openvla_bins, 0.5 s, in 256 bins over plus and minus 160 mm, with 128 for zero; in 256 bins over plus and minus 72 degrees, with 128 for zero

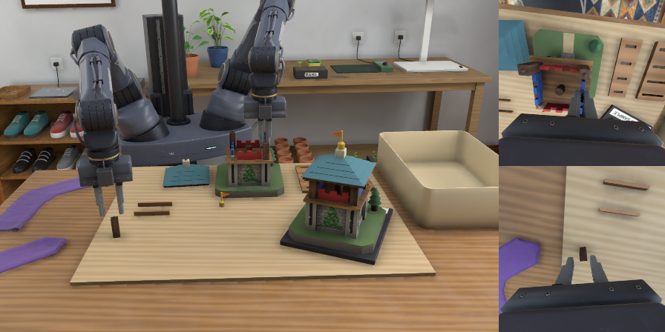R -315 99 1095, 2 92 38, 97 -11 21, 31. L 42 -68 1319, 2 92 39, 100 -3 2, 5. Base. Camera 588, -2 -92 -38

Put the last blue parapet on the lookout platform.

130 128 128 128 128 128 71 129 128 128 128 128 128 0 128 128 128
